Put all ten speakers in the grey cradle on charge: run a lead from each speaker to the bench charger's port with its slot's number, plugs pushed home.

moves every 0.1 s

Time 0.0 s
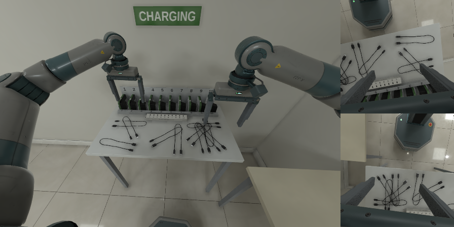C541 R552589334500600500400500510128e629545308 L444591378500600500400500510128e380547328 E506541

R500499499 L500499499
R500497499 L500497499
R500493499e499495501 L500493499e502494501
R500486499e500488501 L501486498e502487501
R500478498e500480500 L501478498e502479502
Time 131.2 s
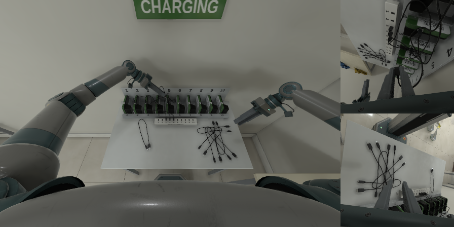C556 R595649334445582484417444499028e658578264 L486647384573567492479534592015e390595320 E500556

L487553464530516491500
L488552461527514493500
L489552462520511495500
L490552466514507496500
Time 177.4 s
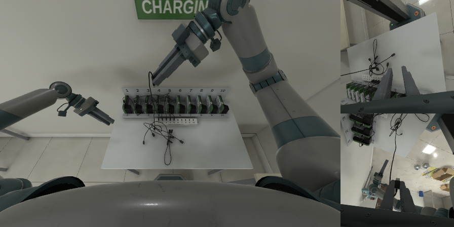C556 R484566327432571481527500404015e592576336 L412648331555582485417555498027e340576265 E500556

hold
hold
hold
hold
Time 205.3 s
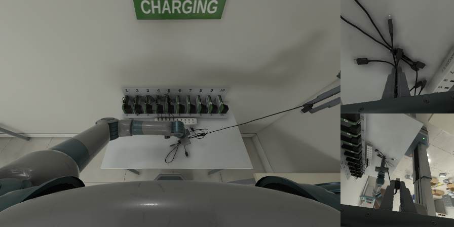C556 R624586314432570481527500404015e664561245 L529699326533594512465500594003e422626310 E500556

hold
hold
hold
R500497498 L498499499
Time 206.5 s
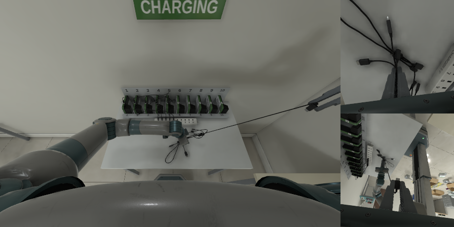C556 R626583315432571481527500404015e664559246 L526698326533594512465500594003e419625310 E500556

R503491498 L491499499
R498500498 L500500499500500500500
hold
hold
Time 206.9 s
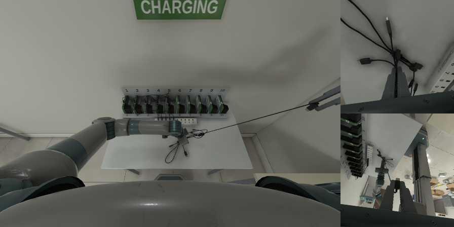C556 R626583315432571481527500404015e665559246 L526697326533594512465500594003e419625310 E500556

hold
hold
hold
hold
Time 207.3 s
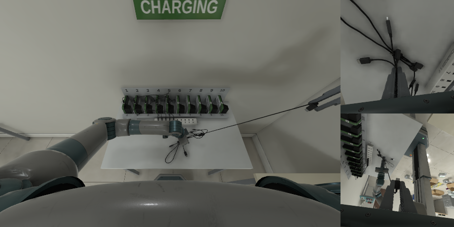C556 R626583315432571481527500404015e664559246 L526697326533594512465500594003e419625310 E500556

hold
hold
L499499499
hold
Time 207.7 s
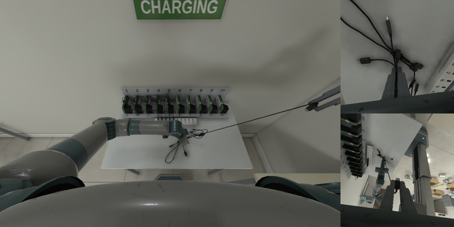C556 R626583315432571481527500404015e664559246 L526697326533594512465500594003e419625310 E500556

hold
hold
hold
R498501498 L499500499500500500540
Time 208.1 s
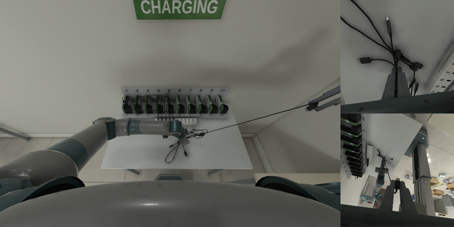C556 R626583315432571481527500404015e664559246 L526697326533594512465500594003e419625310 E500556

R497505498 L499500499500500500540
R494514498 L497497498500500500539
R491522498 L496492498500500500520
R488529498 L493483497
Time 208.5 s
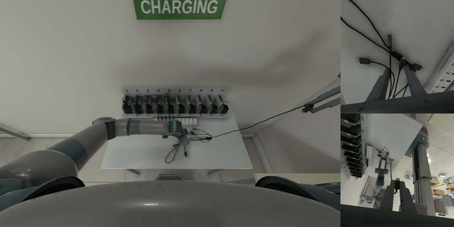C556 R625587315432570481527500404015e664562245 L526697325533594512465500594043e419625311 E500556

R487534497e499513495 L491475496500500500527
R486536498 L488467495
R486537498 L489464495500501500528
R486537498 L494466496
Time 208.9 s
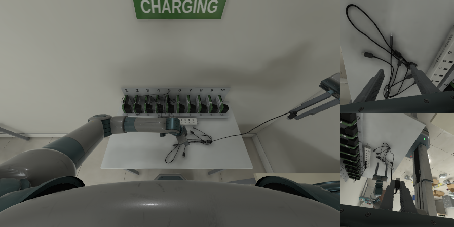C556 R620600314432570480527500404015e664567244 L522686324533594512465500594076e415621313 E500556

R486537498 L503473497500503499509
R486538498 L516482499500505499500
R487537498 L526489501500507499504
R488534498e497511499 L533495502500507499500e532492511
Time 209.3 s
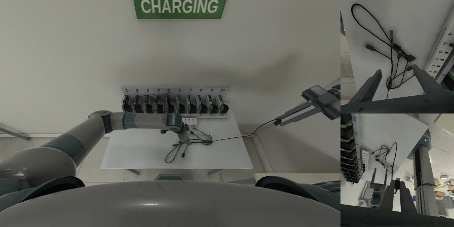C556 R616613314432570480527500404015e663573242 L526679324534593510470500595089e418618316 E500556

R489530498 L535497502501508499500
R491522498 L534499502501507499500
R493515499 L529500501501507499500
R496507499 L522499501500505499500
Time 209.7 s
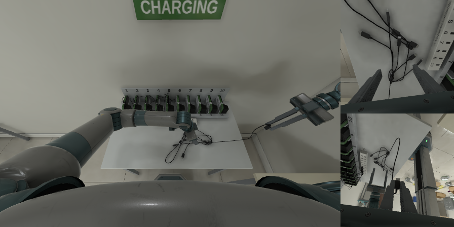C556 R613623314432570481527500404015e662577242 L538679325536593508478500598089e429617319 E500556

L515499501
hold
hold
hold
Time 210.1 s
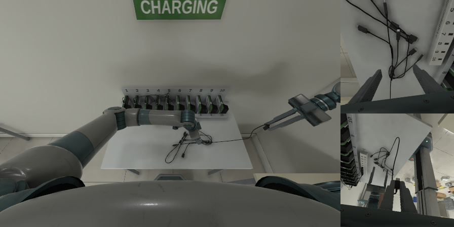C556 R613624314432570481527500404015e661577242 L542679326536593507481500598089e432617320 E500556

hold
L499499499
R498498498
R497498498
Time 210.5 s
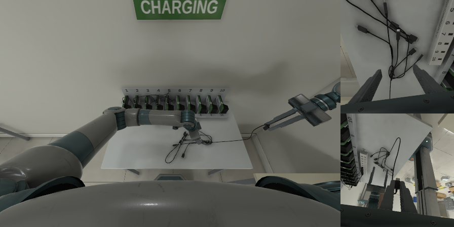C556 R613624314432570481527500404015e662577242 L542679326537593507481500598089e432617320 E500556

hold
hold
hold
L502498495501500499488
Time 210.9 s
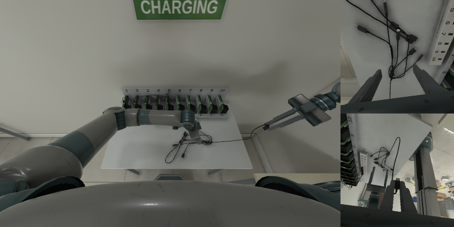C556 R612623314432570481527500404015e662577242 L542679326537593507481500598089e432617320 E500556

L505497491501498498460
L510495482502496495461
L515493475502494493466
L520492467503492491500
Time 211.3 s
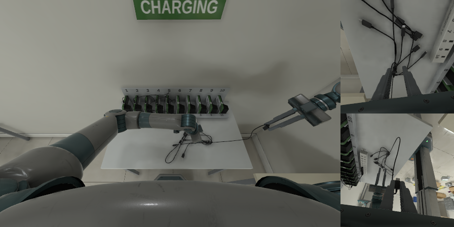C556 R612623314432570481527500404015e661577242 L546678321540591510477500597019e433620317 E500556

L524491463503490490496
L526492461503490489500
L528493465503490489500
L529499474504491490500
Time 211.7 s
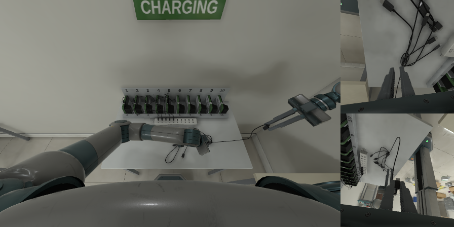C556 R612623314432570481527500404015e661577242 L555676309549585518466500594015e438630308 E500556

L530505483504492491500e521521474
L531512493503493492500e522516478
L532517500503493493500
L533519504503494494500
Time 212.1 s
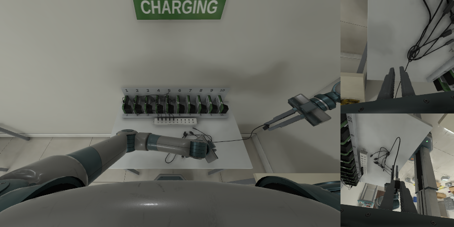C556 R612623314432570481527500404015e661577242 L566679306555579527457500590015e445636299 E500556

L534520506503494494500
L533520507503494494500
L533520506503494494500
L530519506503495495500e526506482
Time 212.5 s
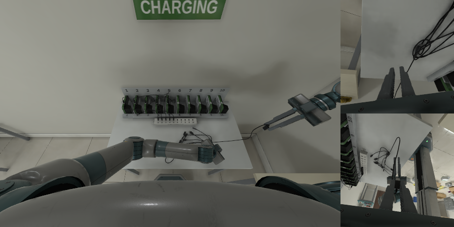C556 R612623314432570481527500404015e661577242 L576686308558575532451500587015e454641291 E500556

L526516505503495495500e524504485
L520512504e519502489
L513508503501498497500
hold
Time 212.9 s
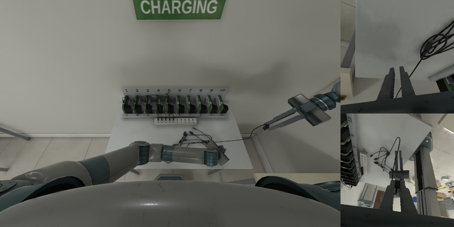C556 R612623314432570481527500404015e661577242 L586692310560571538447500585015e460642287 E500556

L502501500
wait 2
L499499499
hold
R497497498
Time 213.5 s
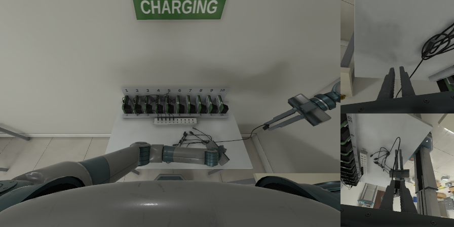C556 R612623314432570481527500404015e661577242 L586692310560571538447500585015e461642287 E500556

R494495499
R487491500
R480487501
R473482502
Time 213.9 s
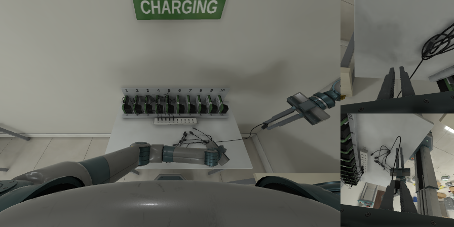C556 R608621315432571481527500404015e661576243 L586692310560571538447500585015e461642287 E500556

R467479504
R463476505e502489513
R462475505e501492515
R461476504
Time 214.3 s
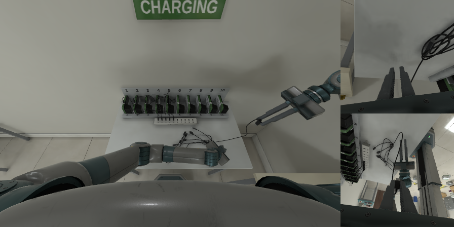C556 R597614316432571480527500404015e662573247 L586692310560571538447500585015e461642287 E500556

R460478504
R459480504
R457483504
R456485503
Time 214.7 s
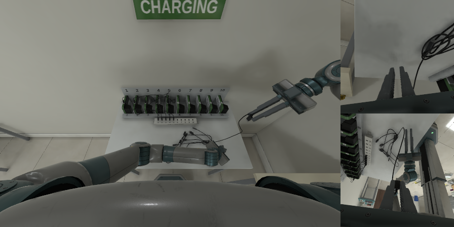C556 R583607318432571481527500404015e660577254 L587692310560571538447500585015e461642287 E500556

R455487502
R455488502
R455489502
R457489502
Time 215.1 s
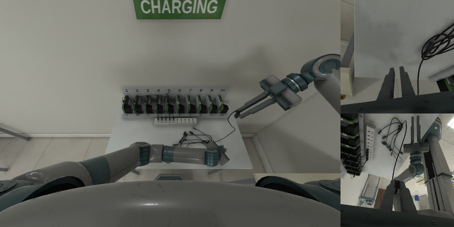C556 R568603319432571481527500404015e656584264 L587692310560571538447500585015e461642286 E500556

R461490502
R468492502
R476494501
R485496500
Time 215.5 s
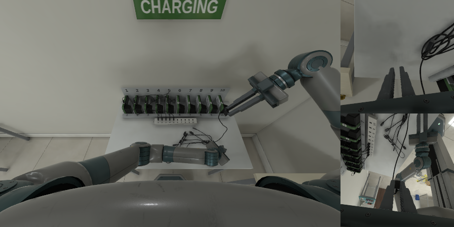C556 R557600319432571481527500404015e651589274 L587692310560571538447500585015e461642286 E500556

hold
R497498498
hold
hold
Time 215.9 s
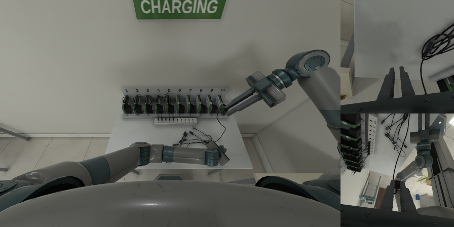C556 R555600320432570481527500404015e650590275 L587692310560571538447500585015e461642286 E500556

hold
R497498499
R494497499
R490496499
R486495499
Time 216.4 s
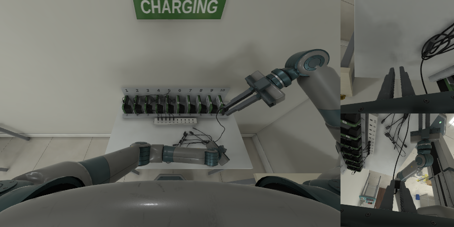C556 R554600320432570481527500404015e649590276 L587692310560571538447500585015e461642286 E500556

R482494499
R479492499
R477492499
R477492499
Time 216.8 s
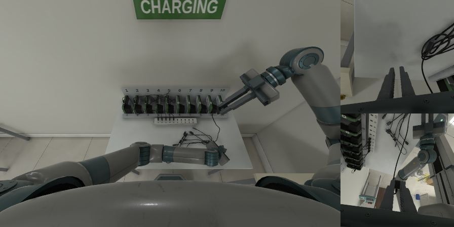C556 R547597320432571481527500404015e646592282 L587692310560571538447500585015e461642286 E500556

R477492499
R477491499
R477491499
R477492499
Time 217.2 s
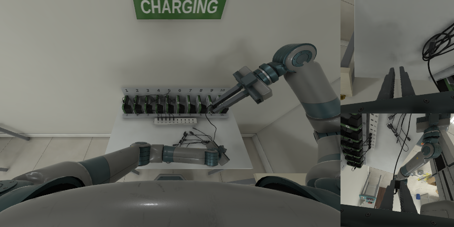C556 R541595320432571481527500404015e641593289 L587692310560571538447500585015e461642286 E500556

R479493499
R482493498
R486494498
R490496499
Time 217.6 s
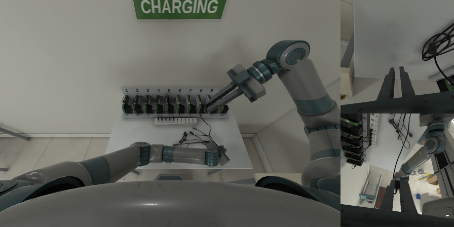C556 R534593319432571481527500404015e638594295 L587692310560571538447500585015e461642286 E500556

hold
hold
R498499499
hold
